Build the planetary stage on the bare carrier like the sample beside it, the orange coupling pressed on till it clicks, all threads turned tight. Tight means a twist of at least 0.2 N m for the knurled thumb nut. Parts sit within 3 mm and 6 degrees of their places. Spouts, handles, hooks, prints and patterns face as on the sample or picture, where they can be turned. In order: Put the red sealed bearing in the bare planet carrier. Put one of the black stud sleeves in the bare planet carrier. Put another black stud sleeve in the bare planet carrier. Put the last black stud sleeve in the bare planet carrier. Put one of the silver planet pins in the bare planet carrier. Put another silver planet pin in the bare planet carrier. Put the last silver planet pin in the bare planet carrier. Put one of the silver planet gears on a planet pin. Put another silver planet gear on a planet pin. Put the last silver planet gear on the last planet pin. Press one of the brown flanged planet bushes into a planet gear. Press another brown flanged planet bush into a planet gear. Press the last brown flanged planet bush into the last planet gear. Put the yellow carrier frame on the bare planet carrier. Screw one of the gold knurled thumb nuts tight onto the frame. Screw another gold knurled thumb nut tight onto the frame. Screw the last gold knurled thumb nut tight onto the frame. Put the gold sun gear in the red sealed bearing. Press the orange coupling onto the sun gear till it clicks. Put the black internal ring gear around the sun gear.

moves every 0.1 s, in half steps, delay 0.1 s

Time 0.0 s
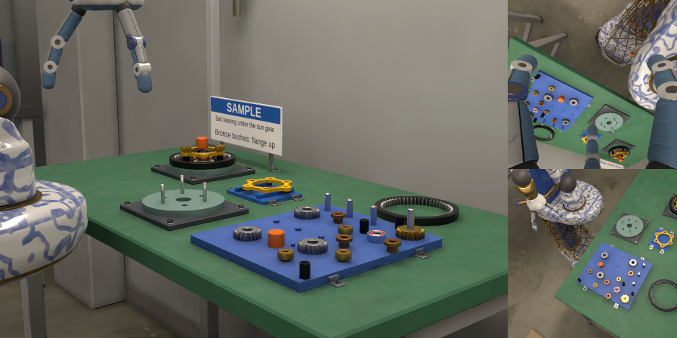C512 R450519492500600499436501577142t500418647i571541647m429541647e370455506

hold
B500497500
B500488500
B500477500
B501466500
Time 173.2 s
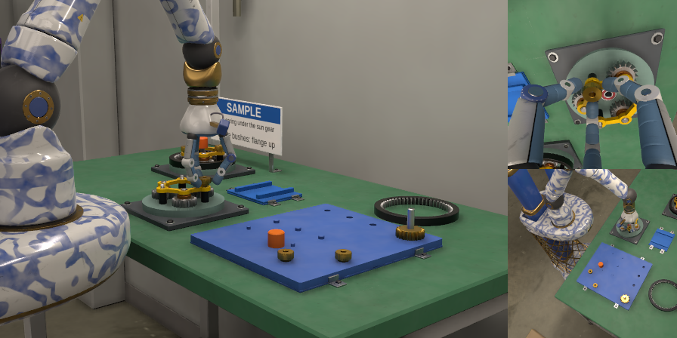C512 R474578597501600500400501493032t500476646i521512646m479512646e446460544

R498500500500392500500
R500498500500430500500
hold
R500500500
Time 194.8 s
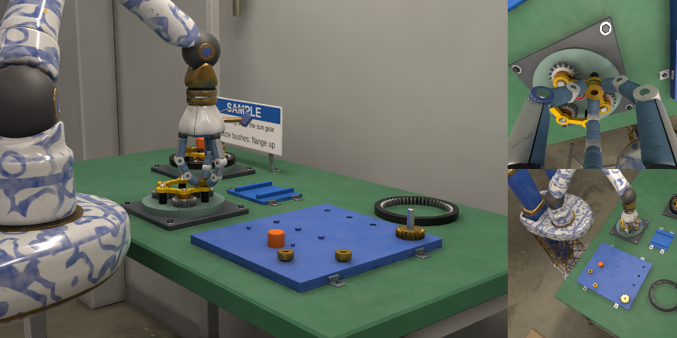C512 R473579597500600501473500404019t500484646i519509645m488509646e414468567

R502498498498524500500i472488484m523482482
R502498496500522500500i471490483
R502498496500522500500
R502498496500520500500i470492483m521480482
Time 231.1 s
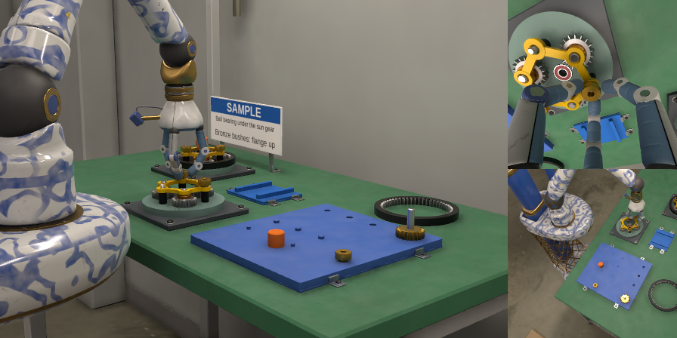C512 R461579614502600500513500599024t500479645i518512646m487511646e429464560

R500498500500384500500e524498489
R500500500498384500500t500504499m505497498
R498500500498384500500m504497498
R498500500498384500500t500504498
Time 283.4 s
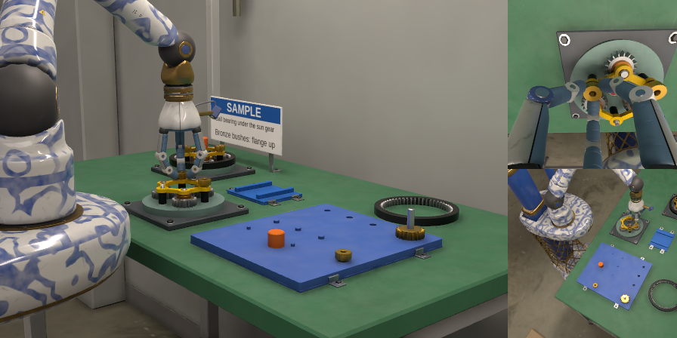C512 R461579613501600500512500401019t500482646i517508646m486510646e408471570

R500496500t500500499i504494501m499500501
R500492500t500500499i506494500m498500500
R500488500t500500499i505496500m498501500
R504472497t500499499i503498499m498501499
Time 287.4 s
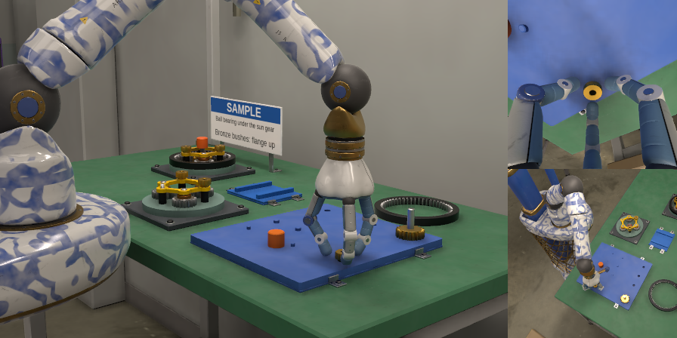C512 R533589517501600500589499454037t500473646i523513647m477513646e472474535

hold
Rt500503500i496498500m503498500
Rt500504500
Ri496498500m504498500
Rt500504500i496497500m504498500
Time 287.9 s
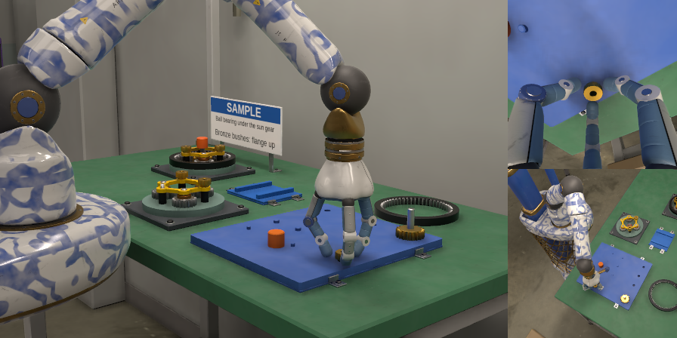C512 R532589517501600500589499454032t500476646i521512647m479512646e472474535

Rt500504500i496497500m504498500
Ri496497500m504498500
Rt500504501i495498500m504497501
R500500500t500501500i497499499m502498499
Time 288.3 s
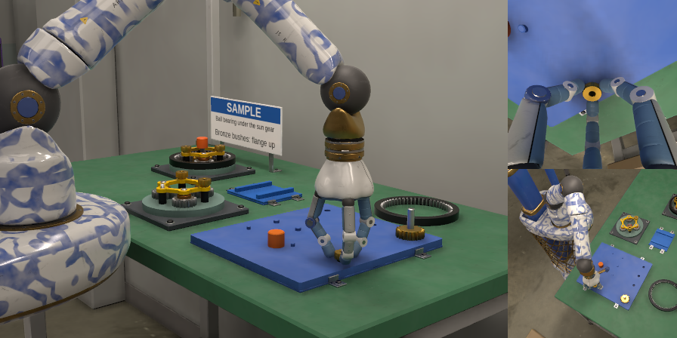C512 R533589517501600500589499454023t500480647i517509647m483510647e472474535

Rt500506497i491495495m508495495
Rt500511494i485491491m514492491
R500492500
R500474500t500508497i489494495m511495495e489492509
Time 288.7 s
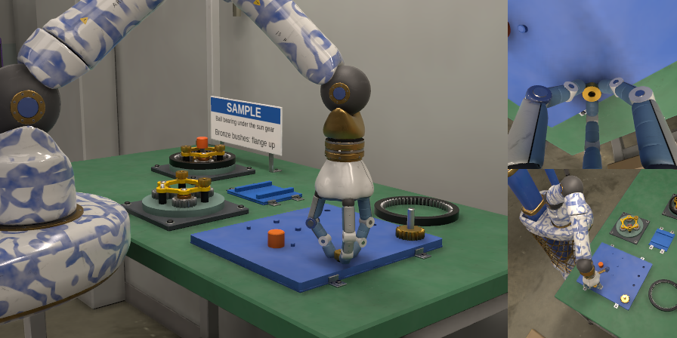C512 R533589517501600500589499454021t500481646i516508646m484509646e472474535

R493458509500486500500t500507497e475478507
R472452531498448500500m510494495
R450456548498414502500t500509496i487493493m512493494
R431464564500400502500t500510495i485492492m513492493
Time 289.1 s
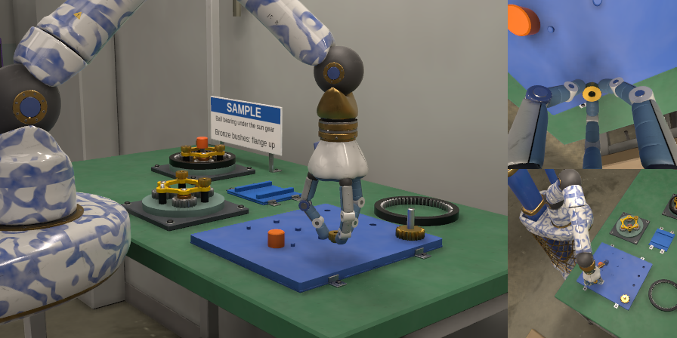C512 R529581521502600500597498477021t500481646i516508647m484509646e467470535

R424472573500398502500t500511495i484492491m515491492
R422478579500398500500
R420482579498398502500t500511495
R420486577498398502500
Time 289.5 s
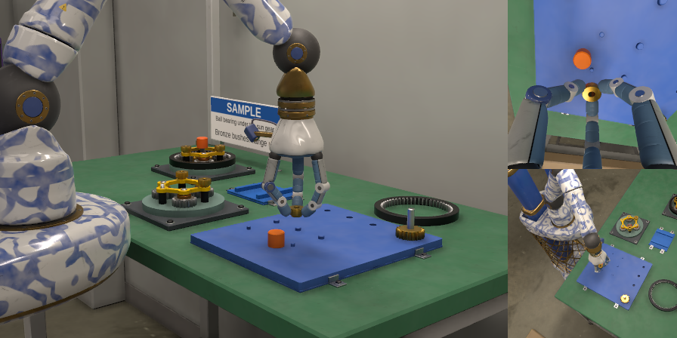C512 R511575538502600500583499556020t500481646i515508646m484509646e450457533

R420488577500398502500
R420488577500398502500
R420488577500400502500
R420490579500400502500
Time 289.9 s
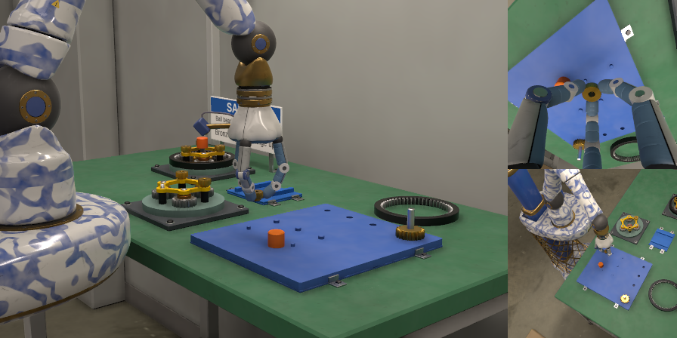C512 R497573552502600499533500595020t500481646i515508646m484509646e443454531

R420494579500400502500
R420496577500398502500
R420496577500398502500
R420496577500400502500
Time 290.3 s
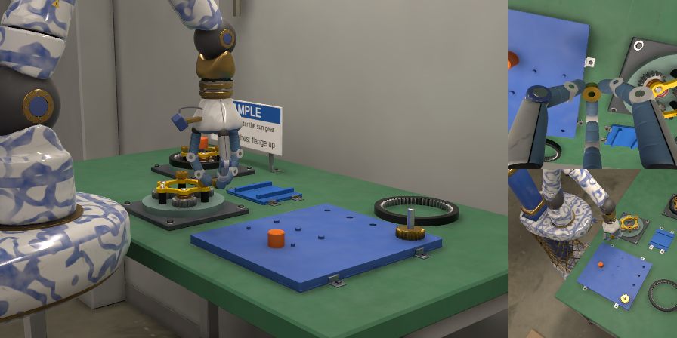C512 R480572568501600499461501592020t500481646i515508646m484509646e436451531

R420500579500400502500
R422502577500398502500
R427504571500398502500
R438506561502400502500e497508526
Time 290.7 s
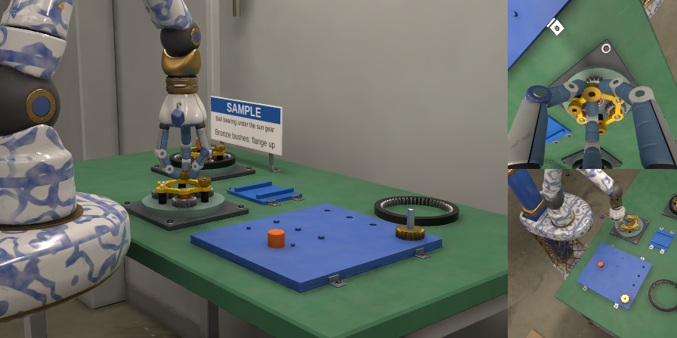C512 R464572584501600499409502542020t500481646i515508646m484509646e434452534

R452510544502400502500
R466514532502400502500
R479512520500414500500
R491508509500452500500
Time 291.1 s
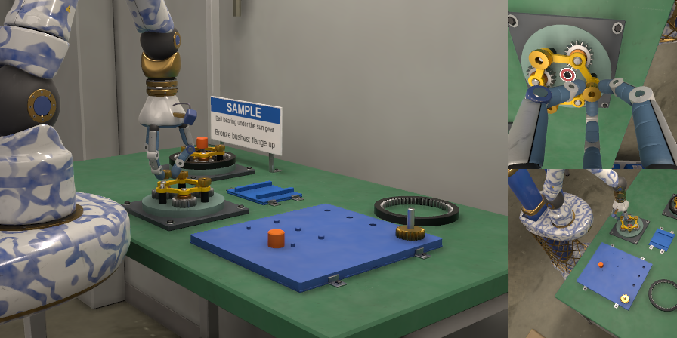C512 R454574593501600499404500472020t500481646i515508646m484509646e434453539

R498502504502484500500
R500500500t500510495i487492493m514493493
Rt500507497i490494495m511495495
R500500498500496500500
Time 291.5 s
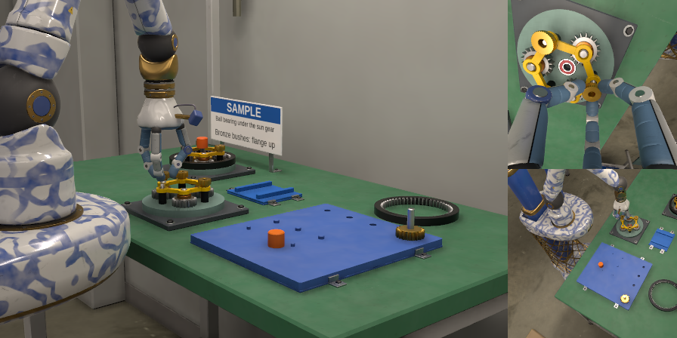C512 R453575594501600500409501459020t500481646i515508646m484509646e435454540

R498504498502484502500
R498506498502472502500
R498508498502466500500
R500508500500466500500
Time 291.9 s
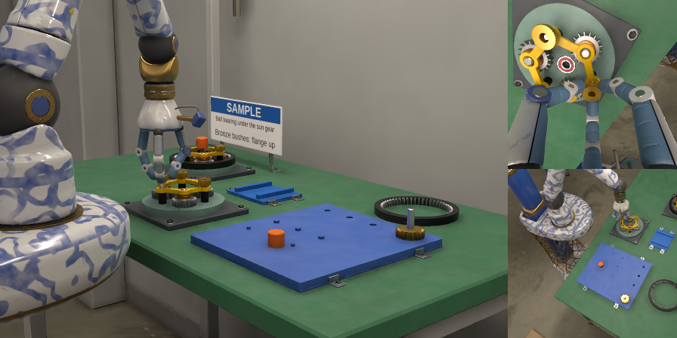C512 R453576594500600501417501444021t500481646i516508646m484509646e437454539

R500508500500468500500
R502506500500468500500
R500506500502466500500
R500506500502470500500t500509496m511494494
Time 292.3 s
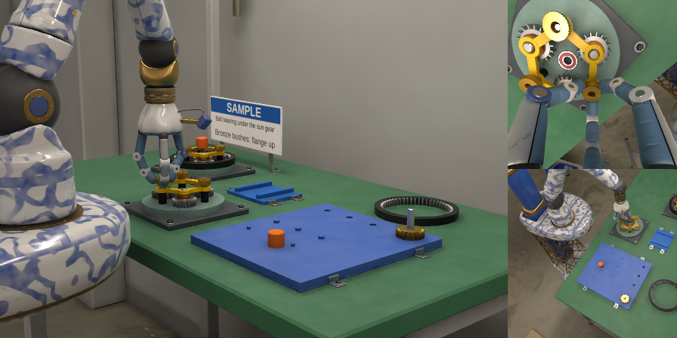C512 R453577594500600501430500428021t500481646i516509646m484509646e439455540

R500500500500504500500i488493494m512493494
R500498500i488492493m513494493
Rt500510496
hold
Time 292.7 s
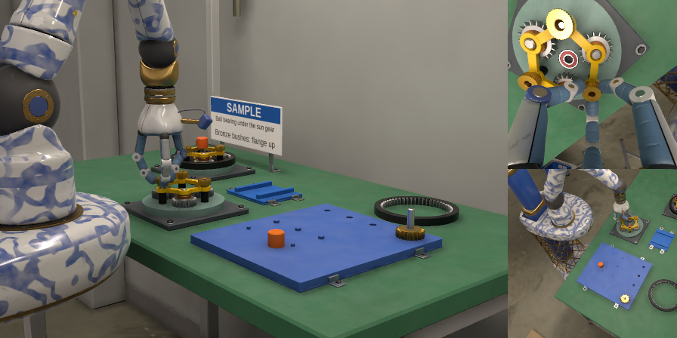C512 R453577594500600501431501427021t500481646i516508646m484509646e439455540

Ri488493494
hold
Rt500510495i486492493m514492493
R500500500500516500500t500512494i484491491m516491491
R500500500500538500500
R500500500500568500500
R500500500500596502500
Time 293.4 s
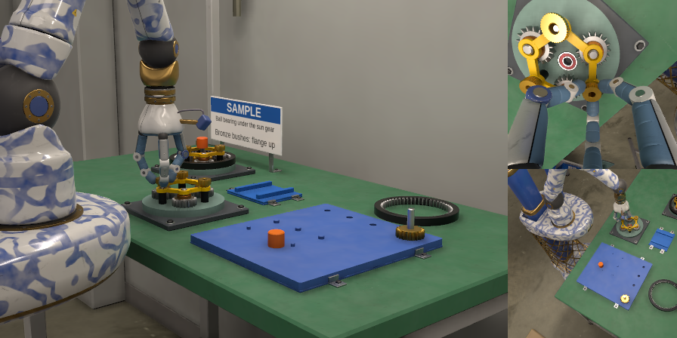C512 R453578594500600501423501436020t500482645i516508646m485510646e438455540

R500500500500612502500t500513494i482491490m517489490
R500500500498616502500t500514493i481490489m518488489
R500500500498616500500
R500500500498616500500
